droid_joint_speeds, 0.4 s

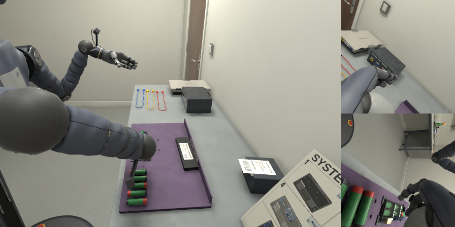R joints 103 40 -137 97 -6 39 11, 493 -94 77, 43 55 -72, -81 58 -5, 50, tips 15 2 124, 15 91 125, 7 43 74, -10 40 66, -21 39 59. L joints 7 42 32 135 56 -80 86, 482 340 328, 60 -69 -41, -73 -68 7, 96, tips 15 12 123, 21 -106 124, 4 -106 125, -13 -107 122, -28 -104 102. Torso joints 738. Camera 459 -713 566, 22 87 -44, 97 -22 4

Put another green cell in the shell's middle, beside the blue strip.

[-0.19, -0.12, 0.17, -0.74, -0.70, 1.39, -0.10, 0.48, 0.000, 0.000, 0.000, 0.000, 0.000, 0.000, 0.000, 0.000, 0.000, 0.000, 0.000, 0.000, 0.000, 0.000, 0.000, 0.00, 0.00, 0.00, 0.01, 0.00, 0.00, 0.00, 0.00, 0.000, 0.000, 0.000, 0.000, 0.000, 0.000, 0.000, 0.000, 0.000, 0.000, 0.000, 0.000, 0.000, 0.000, 0.000, 0.001]
